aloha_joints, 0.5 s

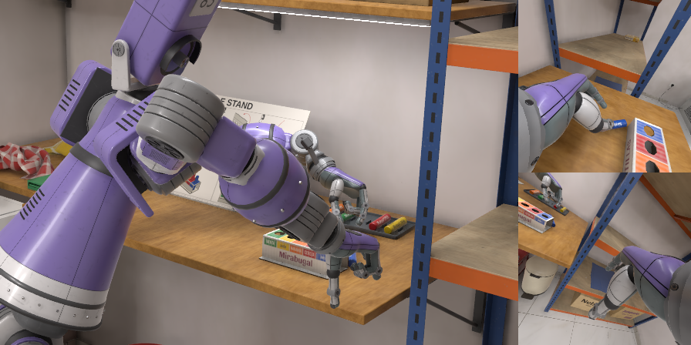R joints 60 123 -66 139 8 -6 86, 354 -351 978, 24 6 -97, 93 26 24, 61, tips 15 -5 125, 15 98 125, 6 44 74, -10 40 66. L joints 86 39 -61 77 106 -51 6, 583 62 940, -31 -63 -71, -89 45 0, 15, tips 15 -26 125, 15 -68 125, 7 -43 74, -10 -41 66. Torso joints 425. Base. Camera -376 -1534 1561, 40 88 -27, 91 -41 2
[1.500, 0.681, -1.073, 1.342, 1.856, -0.893, 0.108, 0.15, 0.015, -0.026, 0.125, 0.015, -0.068, 0.125, 0.007, -0.043, 0.074, -0.010, -0.041, 0.066, 1.040, 2.149, -1.146, 2.434, 0.138, -0.111, 1.497, 0.63, 0.015, -0.005, 0.125, 0.015, 0.098, 0.125, 0.006, 0.044, 0.074, -0.010, 0.040, 0.066, 0.425, 0.000, 0.000, 0.000]

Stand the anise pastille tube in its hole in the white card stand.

[1.453, 0.606, -1.046, 1.182, 1.896, -0.931, -0.059, 0.15, 0.015, -0.026, 0.125, 0.015, -0.068, 0.125, 0.007, -0.043, 0.074, -0.010, -0.041, 0.066, 1.041, 2.148, -1.147, 2.433, 0.138, -0.110, 1.496, 0.63, 0.015, -0.005, 0.124, 0.015, 0.098, 0.125, 0.006, 0.044, 0.074, -0.010, 0.040, 0.065, 0.426, 0.000, 0.000, 0.000]
